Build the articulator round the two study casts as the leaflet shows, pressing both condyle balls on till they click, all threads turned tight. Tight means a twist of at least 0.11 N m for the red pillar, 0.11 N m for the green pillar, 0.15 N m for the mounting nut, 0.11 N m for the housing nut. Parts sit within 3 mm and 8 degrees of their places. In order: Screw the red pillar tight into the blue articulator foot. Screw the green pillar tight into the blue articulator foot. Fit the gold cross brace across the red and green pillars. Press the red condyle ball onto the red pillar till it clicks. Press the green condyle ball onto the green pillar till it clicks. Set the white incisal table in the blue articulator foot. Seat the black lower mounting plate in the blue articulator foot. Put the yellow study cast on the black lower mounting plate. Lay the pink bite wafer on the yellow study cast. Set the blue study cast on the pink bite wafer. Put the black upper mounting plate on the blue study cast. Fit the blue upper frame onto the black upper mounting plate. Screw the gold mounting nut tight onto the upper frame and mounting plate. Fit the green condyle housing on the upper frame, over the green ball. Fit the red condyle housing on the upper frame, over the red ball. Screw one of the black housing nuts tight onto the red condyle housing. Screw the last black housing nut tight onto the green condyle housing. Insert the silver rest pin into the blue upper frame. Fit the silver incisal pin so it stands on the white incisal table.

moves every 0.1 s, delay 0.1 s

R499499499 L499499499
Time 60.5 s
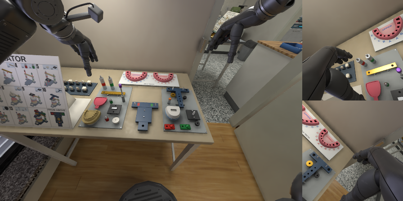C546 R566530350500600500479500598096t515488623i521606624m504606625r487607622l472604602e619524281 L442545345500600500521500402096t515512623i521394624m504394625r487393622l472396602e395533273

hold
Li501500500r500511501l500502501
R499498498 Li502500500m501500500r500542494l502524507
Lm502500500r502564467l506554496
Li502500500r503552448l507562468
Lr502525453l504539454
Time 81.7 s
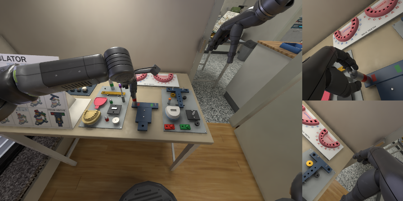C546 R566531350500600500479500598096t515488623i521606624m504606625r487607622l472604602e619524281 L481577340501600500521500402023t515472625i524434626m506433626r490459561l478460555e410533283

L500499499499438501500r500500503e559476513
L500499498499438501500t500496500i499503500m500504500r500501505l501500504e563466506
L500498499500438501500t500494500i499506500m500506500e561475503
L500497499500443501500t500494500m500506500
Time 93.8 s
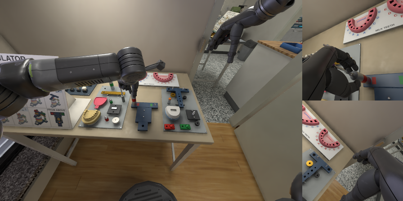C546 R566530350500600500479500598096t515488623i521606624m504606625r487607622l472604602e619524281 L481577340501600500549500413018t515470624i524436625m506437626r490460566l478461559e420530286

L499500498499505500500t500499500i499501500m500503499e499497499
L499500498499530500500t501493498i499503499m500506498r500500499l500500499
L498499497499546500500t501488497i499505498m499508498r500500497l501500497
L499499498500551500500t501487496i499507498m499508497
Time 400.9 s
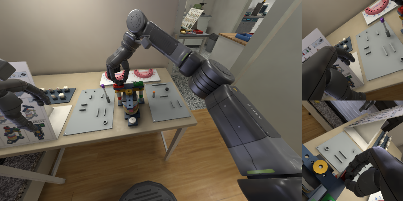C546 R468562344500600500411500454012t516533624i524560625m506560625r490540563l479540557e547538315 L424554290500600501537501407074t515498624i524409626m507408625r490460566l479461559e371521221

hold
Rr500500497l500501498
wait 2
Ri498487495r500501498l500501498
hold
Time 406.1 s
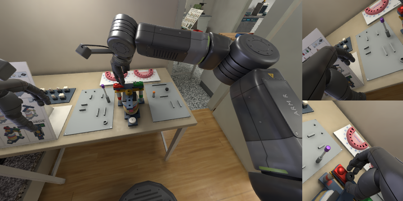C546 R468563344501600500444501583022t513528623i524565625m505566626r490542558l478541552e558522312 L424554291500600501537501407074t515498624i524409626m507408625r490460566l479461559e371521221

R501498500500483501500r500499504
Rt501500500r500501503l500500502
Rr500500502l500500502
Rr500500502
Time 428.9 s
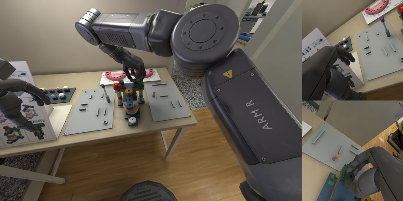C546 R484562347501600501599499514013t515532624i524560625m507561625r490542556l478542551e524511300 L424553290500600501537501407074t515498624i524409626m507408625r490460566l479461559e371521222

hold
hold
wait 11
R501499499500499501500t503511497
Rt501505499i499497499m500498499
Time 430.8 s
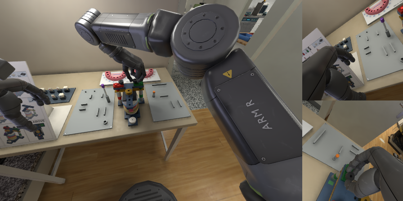C546 R483562347500600500599500517016t515531624i524562626m506563625r490543556l478542551e524511300 L424553290500600501537501407074t515498624i524409626m507408625r490460566l479461559e371521221

R502498499500444501500t500498500
R502498498500441501500t500499500m500501500
R502498498500441501500
R502499498500440500500i500502500r500499502l500499502
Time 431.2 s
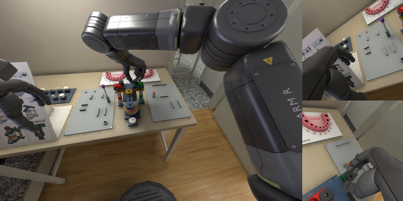C546 R483562347500600500566500575020t515529624i524564626m506565625r490543556l478542551e542506304 L424554291500600501537501407074t515498624i524409626m507408625r490460566l479461559e371521222

R502499499500441500500l500499504
R502499499500441500500t500499500m500501500r500498506l500499503e555515505
R502499499500440501500r500499503l501499506
R502499500500441501500t500501501i500496500m500498501r500498507l501499505e545526504
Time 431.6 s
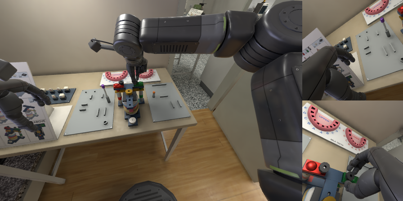C546 R483562347501600500501500600021t515529624i524565626m506565625r490542558l478541554e564509307 L424554291500600501537501407074t515498624i524409626m507408625r490460566l479461559e371521222

R502500500499445501500t500503500i500493499m500495500
R502499501499448501500i500493500
R501499500500461501500t500505500i500494500m500494500r500500502
R501499500500480501500t500502499i499498499m500499499
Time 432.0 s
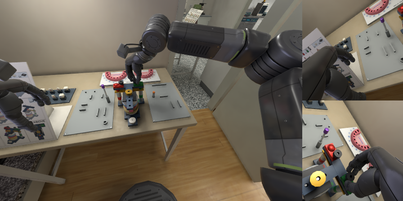C546 R484562347501600500424501565016t515530624i524561626m506562625r490540565l479539559e577520309 L424554291500600501537501407074t515498624i524409626m507408625r490460566l479461559e370521221

R501499499500506500500t501507498i499496498m500497498r500501499l500500499
R501500499499529500500t501513496i498494497m500496497r500500497l500500497e493478494
R500499499500545500500t501514496m499495498
R500499499500553500500i498493498m499494498r500500497
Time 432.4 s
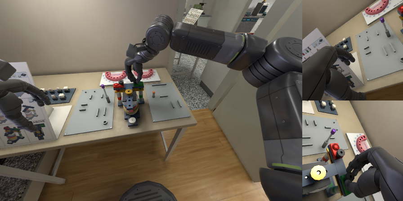C546 R484562347500600500424501565014t515531624i524560625m507561625r490540565l479540558e578520308 L424554291500600501537501407074t515498624i524409626m507408625r490460566l479461559e370521221

R500499499500557500500r500500497l501501498
R500499500501559500500r500500497l501501498e452475495
R500499500501561500500r500500497l501501498
R500499499501561499500r500500497l500500498
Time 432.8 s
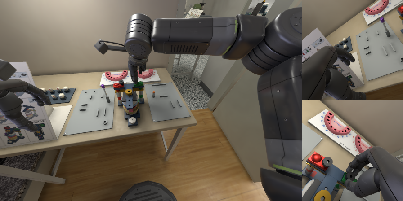C546 R483562347499600499478501597013t514532624i524560625m506560625r490540562l479540556e565509306 L424554291500600501537501407074t515498624i524409626m507408625r490460566l479461559e370521222

R501499499500561499500e440497495
R501499499499561499500r500501498l500500498
R500499499500559500500
R500500499500556500500
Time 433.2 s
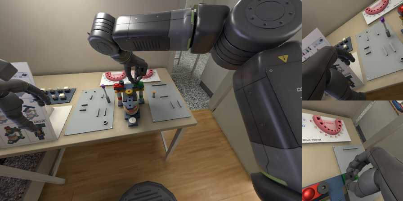C546 R483562347499600500564500577013t514532624i523560625m506560625r491540558l479540553e543507304 L424554291500600501537501407074t515498624i524409626m507408625r490460566l479461559e371521222

R501501499499552499500m500495498r499501499l500501499e450516490
R501500499499538500500t501506499i500497499m500497499r500500499e459506487
R500498498500519500500t500499500i500501500m500501500r500499500l500500501
Rr500499501l500499501
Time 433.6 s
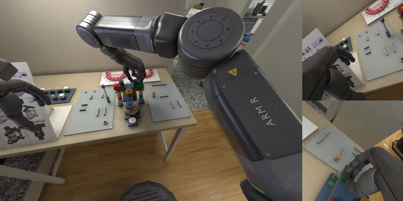C546 R484562347500600500598500519013t514532624i524560626m506561625r490541557l478541552e525512301 L424554291500600500537500407074t515498624i524409626m507408625r490460566l479461559e371521222

R501499498500499500500t500498500i499501500m500501500r500500501
R502500499499485500500t500498500i500502500m500502500e514499505
R501500499499463500500t500497500i500502500e535495511
R501498499500447501500t500499500m500502500
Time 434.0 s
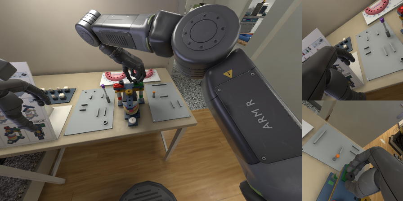C546 R483562347500600500598500521018t514530624i524563626m506563625r490541558l478540553e525511301 L424554291500600501537501407074t515498624i524409626m507408625r490460566l479461559e371521222

R502497498501441501500e552480504
R502498498500440500500i500501500r500500501
R502499498500440500500t501500500i500502500m500501500r500500503l500500503
R501499499500440500500r500500504
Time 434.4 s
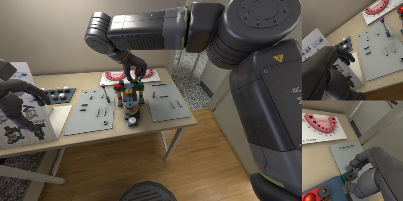C546 R483562347500600500557500582020t514529624i524564626m506565625r491541558l478540553e545505304 L424554291500600501537501407074t515498624i524409626m507408625r490460566l479461559e371521222

R502499499500441501500r500500504l500500503
R502499499499440501500m501500500r499500503l500500503
R502499499499441501500i500498500r500500504l501499504e547525505
R502499500500443501500t501504501i500494500m501495500
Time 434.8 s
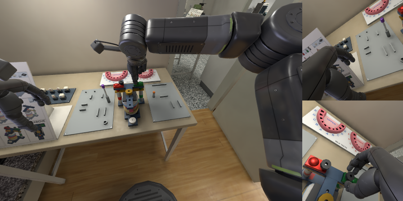C546 R483562347500600500479500598022t514529624i524566626m506565625r490540563l478540556e567510307 L424554291500600501537501407074t515498624i524409626m507408625r490460566l479461559e371521222

R501499500500447501500i500494500m500495500
R502500501500455501500i500493499m500495500r500500501
R501500501500472501500t500502499i500497499m500499499
R501500500500494501500t500508497i499495498m500498499r500500499l500500499
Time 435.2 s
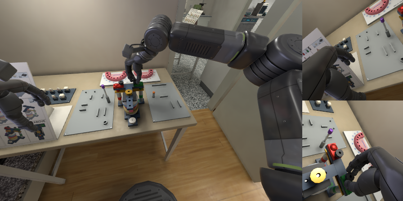C546 R483562347500600500420500559016t515530625i524561626m506561626r491540566l479539559e578521309 L424554291500600501537501407074t515498624i524409626m507408625r490460566l479461559e370521221

R501499499499520500500t500514495i498493498m500496498r500500497l500500497
R501499498499540500500e489473493
R500499498500551500500r500500497
R500499499501555500500t502513496i499492497m499494497r500500497l501501498
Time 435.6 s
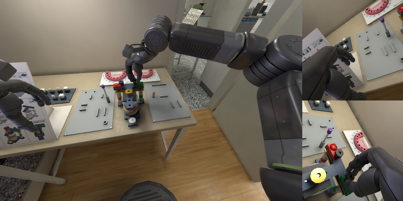C546 R484562347500600499431501572014t514532624i524561626m507561625r491540564l479539557e577519308 L424554291500600501537501407074t515498624i524409626m507408625r490460566l479461559e370521221

R500499500500558500500l501501498e455473495
R500499500500560499500r499500497l501501498
R500498499500561499500m500495498r499500497l500500498
R500498499501561499500t503514496l500500498e439492494
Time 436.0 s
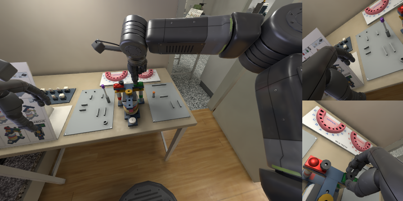C546 R483562347499600499500501600013t514532624i524559625m506561624r490540561l479540555e562508306 L424554291500600500537500407074t515498624i524409626m507408625r490460566l479461559e370521222

R501499499500561499500r500501497l500500498
R501499499500561499500
R500499499500558500500e448525501
R501500499499553499500r500501499l500501499e450519494
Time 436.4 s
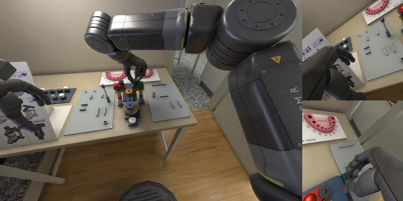C546 R484562347499600500574500568013t514532624i524559625m506561624r490541557l479540552e540507304 L424554291500600501537501407074t515498624i524409626m507408625r490460566l479461559e371521222

R501500499499545500500e453507486
R500498498500527500500
Ri498493498r500501499
hold
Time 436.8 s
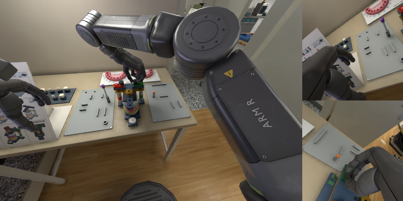C546 R483562347500600500599500515013t515533624i525560625m506561625r490542557l478541551e524512300 L424554291500600501537501407074t515498624i524409626m507408625r490460566l479461559e371521222

hold
hold
R501499499t502511496
Rt501505499i499497499m500498499
R501499499500499500500t500499500i500501500m500501500
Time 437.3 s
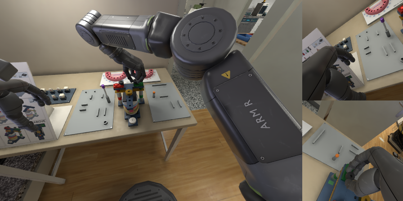C546 R483562347500600500599500514013t515533624i524560626m506561625r490542556l478541551e524512300 L424554291500600501537501407074t515498624i524409626m507408625r490460566l479461559e371521222

R501499499500495500500t500499500
R502500499500476500500t500499500i500502500m500502500e521496508
R502499499500456501500t500498500i500502500m500502500
R502498499500443501500t500497500i500502500m500503500
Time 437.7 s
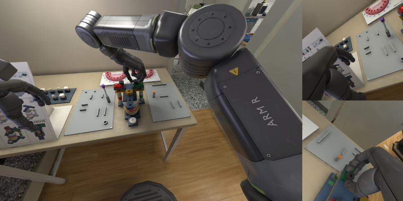C546 R483563347501600500597499526016t515531624i524563626m506563625r490542556l478541551e527511301 L424554291500600501537500407074t515498624i524409626m507408625r490460566l479461559e371521222

R502497498500441500500i500502500m500503500
R502498498500441500500m500501500
R501499499500441500500i500502500r500499502l500499502
R501499499500441501500r500499504l501497503
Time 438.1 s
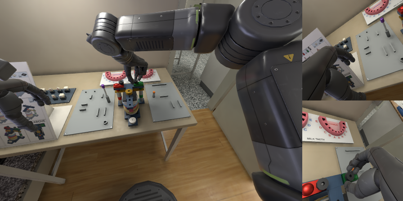C546 R483562347500600500540500591022t515528624i524565626m506566625r490542556l478541551e548506305 L424554291500600501537501407074t515498624i524409626m507408625r490460566l479461559e371521222

R502499499500441501500r500497505l500498505e555515505
R503499499499440500500i499500499r500499506
R502499499500442500500t500502500i499495499m500498500r500499507l500500505
R502500500500444501500t500504500i499494499m500496500e534531506
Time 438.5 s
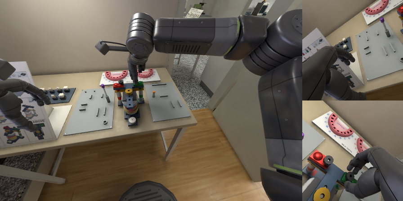C546 R484562346501600500462501592022t515528624i524566625m506566625r490540562l478539556e569511307 L424554290500600501537501407074t515498624i524409626m507408625r490460566l479461559e370521221

R502500500499448501500i500496500
R502499501499461501500t500504500i500496500m500496500
R501500500499480501500t500499500i500501500m500496500
R501500500500505501500t500503499i500498499m500500499r500500499
